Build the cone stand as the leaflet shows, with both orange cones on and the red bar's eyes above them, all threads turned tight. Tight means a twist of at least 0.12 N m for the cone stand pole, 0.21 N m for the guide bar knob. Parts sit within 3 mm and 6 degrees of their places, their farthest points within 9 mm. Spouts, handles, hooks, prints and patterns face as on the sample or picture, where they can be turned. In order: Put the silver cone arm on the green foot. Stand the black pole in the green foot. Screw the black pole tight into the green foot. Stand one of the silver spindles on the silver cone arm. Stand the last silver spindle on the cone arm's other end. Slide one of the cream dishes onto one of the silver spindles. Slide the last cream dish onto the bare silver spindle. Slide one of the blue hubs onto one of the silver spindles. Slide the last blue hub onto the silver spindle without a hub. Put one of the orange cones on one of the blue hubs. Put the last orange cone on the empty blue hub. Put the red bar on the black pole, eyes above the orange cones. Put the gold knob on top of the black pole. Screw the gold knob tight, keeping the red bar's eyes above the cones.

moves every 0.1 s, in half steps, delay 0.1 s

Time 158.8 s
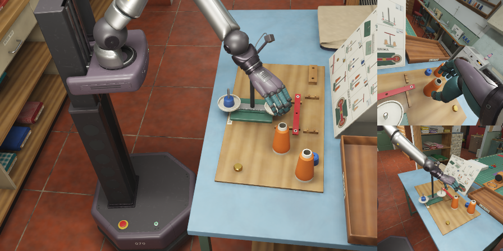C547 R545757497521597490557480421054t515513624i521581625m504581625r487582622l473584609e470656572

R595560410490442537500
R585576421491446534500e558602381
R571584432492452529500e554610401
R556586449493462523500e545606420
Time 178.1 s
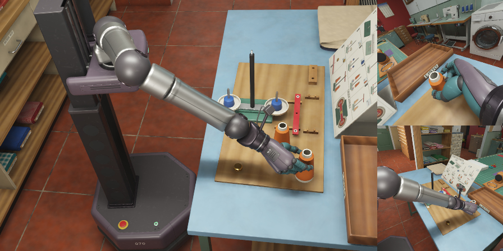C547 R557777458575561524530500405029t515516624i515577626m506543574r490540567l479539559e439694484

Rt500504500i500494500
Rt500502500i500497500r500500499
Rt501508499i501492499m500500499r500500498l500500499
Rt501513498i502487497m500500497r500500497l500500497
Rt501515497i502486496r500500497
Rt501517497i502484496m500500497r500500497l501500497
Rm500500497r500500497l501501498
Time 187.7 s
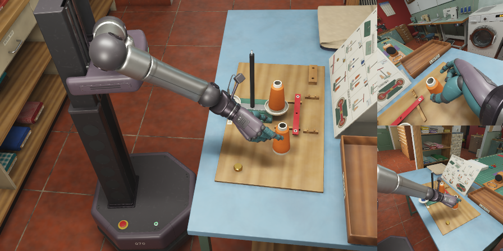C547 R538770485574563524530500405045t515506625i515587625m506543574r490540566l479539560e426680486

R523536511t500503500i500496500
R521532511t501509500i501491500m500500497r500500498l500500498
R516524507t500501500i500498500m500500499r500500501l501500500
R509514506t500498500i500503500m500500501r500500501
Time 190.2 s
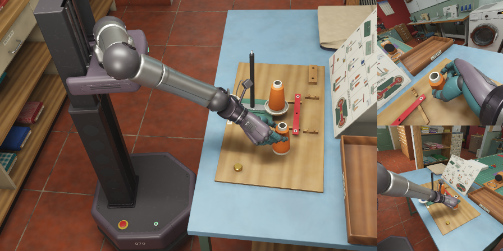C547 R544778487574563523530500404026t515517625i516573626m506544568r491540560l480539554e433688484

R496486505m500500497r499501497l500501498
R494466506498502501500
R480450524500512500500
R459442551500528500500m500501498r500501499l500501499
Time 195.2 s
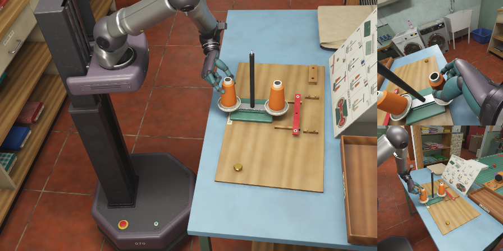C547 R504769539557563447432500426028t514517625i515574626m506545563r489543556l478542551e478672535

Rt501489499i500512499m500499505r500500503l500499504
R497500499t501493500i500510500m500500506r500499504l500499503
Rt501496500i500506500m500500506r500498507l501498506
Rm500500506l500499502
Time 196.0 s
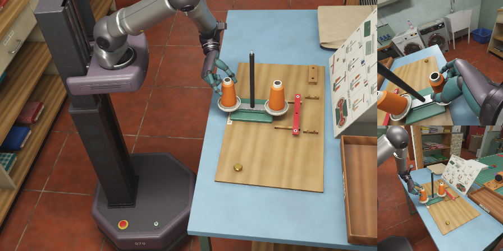C547 R504769540557563447432500426042t515508624i515585626m506543574r490541564l478540557e477672535

R447456547r500500501l501500502e481450549
R441448553r500500501e478448551
R454460540
R472478520
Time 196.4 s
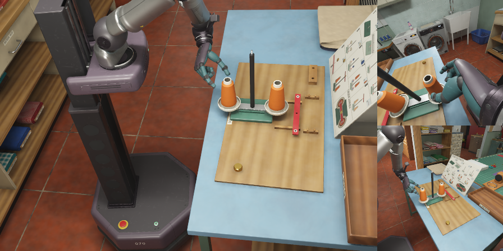C547 R496762547557563448432500426042t515508624i515585626m506544574r490541566l479540559e474664542

hold
Rl500499500
hold
hold
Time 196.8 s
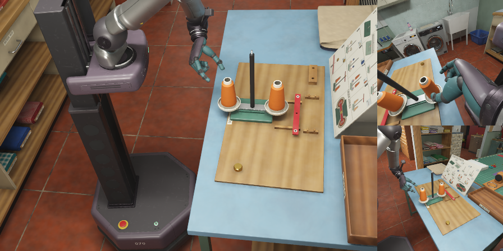C547 R494760549557563447432500426042t515508624i515585626m506544574r490541566l478539559e474663543

Ri500501500m500500501
Rt500495501i502506501m499501512
Rt500488500i505514500m498512532
Rt500483499i506516499m499541547
Rt500485498i506512498m501554538
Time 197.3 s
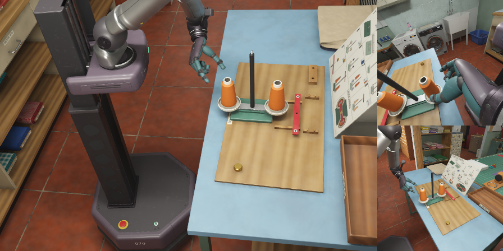C547 R494760549557563447432500426057t515500625i518595626m505548597r490541566l478539559e474663543

Ri504508498m502550518
Rm502528502
Rm500512499
hold
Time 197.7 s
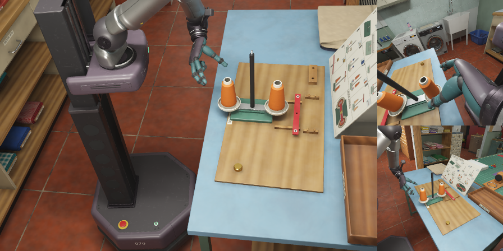C547 R494760549557563447432500426096t515488623i523606624m506604625r490541566l478539559e474663543

hold
R513486483503486505500t500513501i500487501m500491500
R528472462505470508500t500516501i500484501m500488500
R545458439509454515500t500515501i500485501m500488500
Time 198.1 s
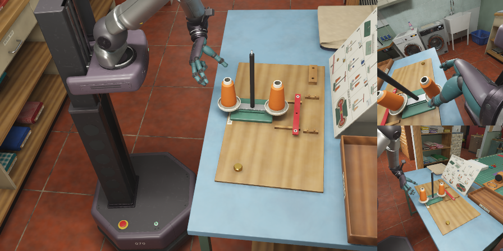C547 R495760548558564450435500424091t515495624i523599625m506601625r490541566l478539559e473662542

R554448424512444519500t500512500i500487500m500488500
R562442417511436521500t500514500i500487500m500488500
R564440413509432523500t500513500i500488500m500488500
R564438413506428525500t500512500i500488500m500488500
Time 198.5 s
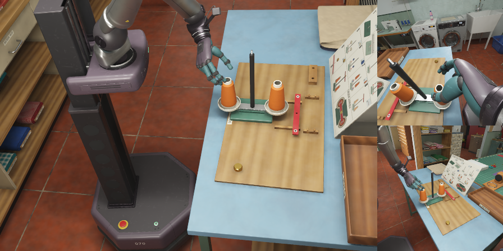C547 R505752536563574474462500407056t515512624i523581625m506586625r490541566l478539559e454649533

R567438414502428527500t500509500i500495500m500488500e351446498
R569442417500428526500t500502500i500495500m500494500
R572452422499428524500t500502500m500495500
R576478436496428524500m500499500
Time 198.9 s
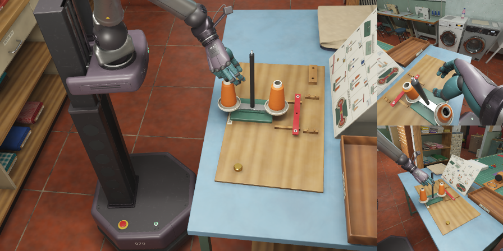C547 R516743523555583501502499400037t515521624i523572625m506574625r490541566l478539559e429639531

R581510452493428523500t501507499i500496499m500497499r500500498l501501499
R586544468490430522500t501502500i500499500m500499500r500499500l501500500e540556409
R589566480489430523500t501507498i500497499m500496499r500500499l501500499e562572403
R590578486488430522500t500498500i500502500m500499500r500500501l500500501
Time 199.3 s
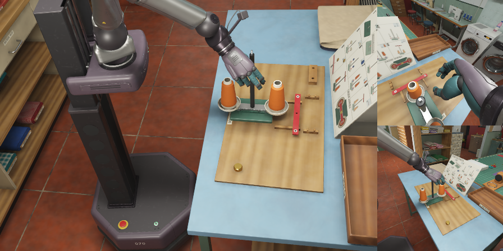C547 R529745516539591517542499409031t515525624i523569625m506571625r490540566l479539559e426643523

R591582491485430521500
R590584494483430518500
R589584496479430515500i500501501
R588584497478432514500
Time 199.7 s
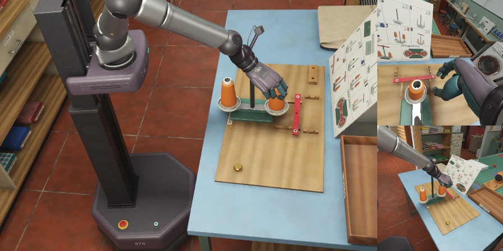C547 R543759515519596520575499434032t515524624i523571625m506570625r490540566l478539560e439656509

R584582499477434512500
R577582499480440510500
R566580499482448509500
R545578500487464506500
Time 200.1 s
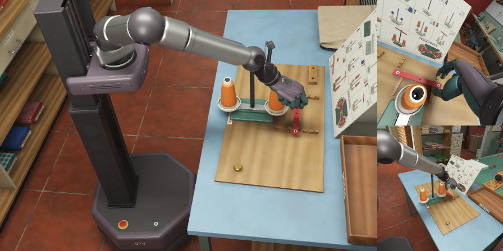C547 R557773514506599512594499466033t515523624i523571626m506570625r490540566l478539560e451673501

R524572504
R509550504498490501500
R501526502
hold
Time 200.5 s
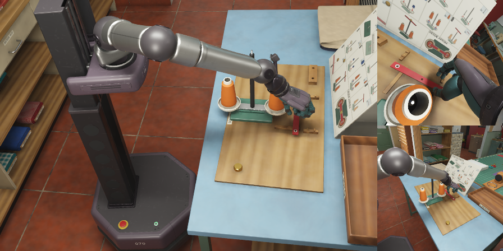C547 R561784514502600509598500479033t515523624i523571626m506570625r490540566l478539560e458686497

hold
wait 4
R498498504
hold
hold
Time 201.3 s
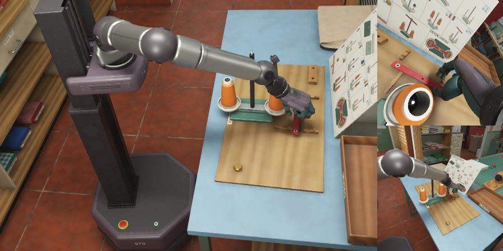C547 R561784514502600509598500479033t515523624i523571626m506570625r490540566l478539560e458687497

hold
R498520501497502499500
R499542503
R498554504
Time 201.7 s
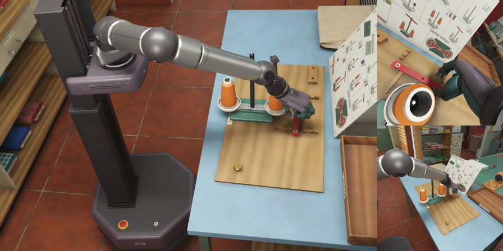C547 R561786514502600508598500478033t515523624i523571626m506570625r490540566l478539560e458687497

R498548501
R498530501
hold
hold
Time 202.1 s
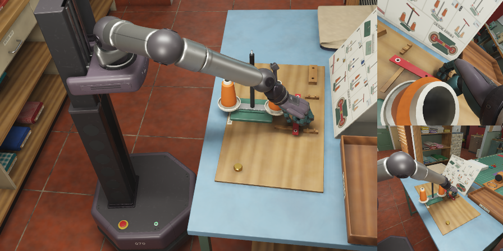C547 R561793514502600508598500478033t515523624i523571626m506570625r490540566l478539560e462690499

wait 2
Rt500504501i500494500m500496501
hold
Rt500504500i500494499m500496500
Rt500506500i500494500m500495500
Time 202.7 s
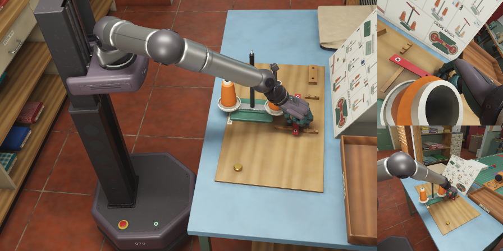C547 R561794514502600508598500478027t515526625i523567626m506568626r490540566l478539560e462691499

Rt500506500i500494500m500495500
Rm500495500
Rt500500499i500499500m500495500
Rt500505498i500497499m500498499
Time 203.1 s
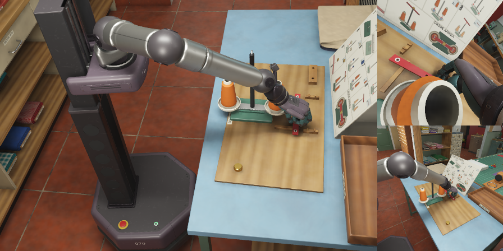C547 R561794514502600508598500478018t515530625i524562626m506563626r490540566l478539560e462691499

Rt501513497i499494498m500496498r500500498l501500498
Rt501519495i499491497m500494497r500500497
Rt502520494i499490497m500493497l501500497
Rm500492497r500500497
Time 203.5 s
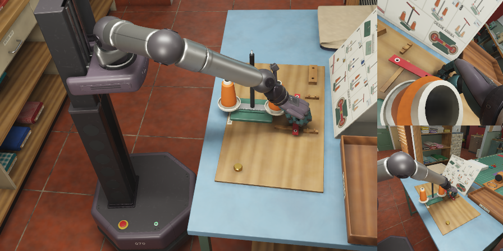C547 R561794514502600508598500478016t515531625i524561626m506562625r490540565l479539558e462691499

Ri498490497r500500497l501500497
Rm499492496
Rr500500497l500500498
Rl500500498
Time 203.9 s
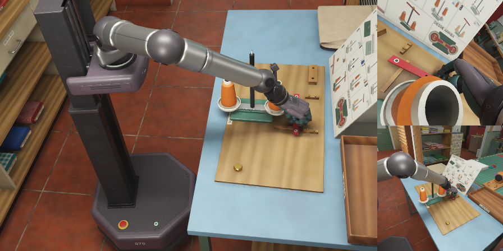C547 R561794514502600508598500478015t515531625i524561626m506562626r490540561l479539555e462691499

R498496501
R498478501m500492497r500501497l500501498
R498456501500504500500
R497426499500512500500
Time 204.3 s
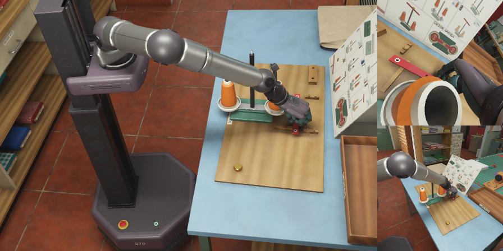C547 R561793514502600508598500478015t515531625i524561626m506562625r490540559l479540553e462690499

R497400502500522500500
R497374502500536500500i498489496r500501499l500501499
R498358504500546500500
R498348501500554500500
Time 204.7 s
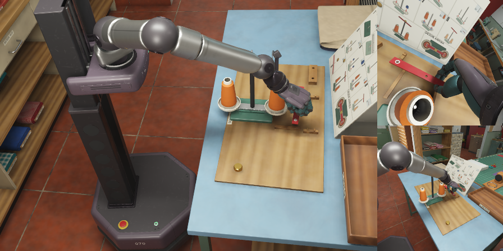C547 R561778514503600508595500467015t515531625i524561626m506562625r490541557l478541552e459680502

R497344502500556500500r500501499l500501500
R497344502500558500500
R498342504500558500500
R497344502500558500500
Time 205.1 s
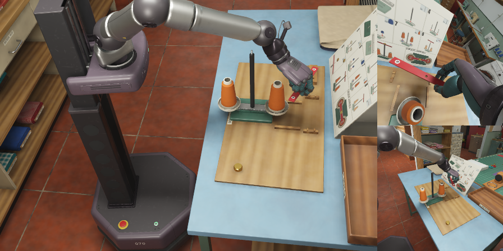C547 R561753514506600507579500439015t515531625i523561626m506561625r490542556l478542551e455664511

R493346504500558500500
R470362516500562500500
R442386529498564501500
R406426546498564501500
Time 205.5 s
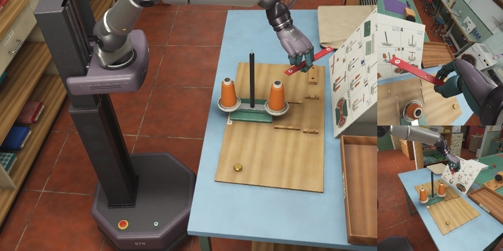C547 R560728514508600505554500416015t515531625i523561626m506561625r490543556l478542551e453655522

R380462558499562503500
R365486563501560502500
R360496563501558502500
R365500560500554500500
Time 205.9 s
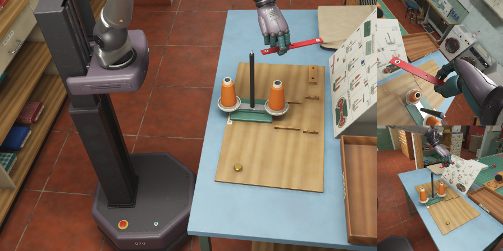C547 R543718523509600501521500402015t515531625i523561626m506561625r490543556l478542551e446645532

R375502556499550503500
R393510548499544503500
R414520537499534503500
R444534523501522502500
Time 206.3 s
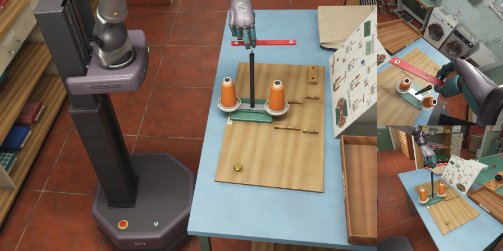C547 R522718533509600499491499400015t515531625i523561626m506561625r490543556l478542551e437638540

R469538510
R486530504
R494516499
R497506499
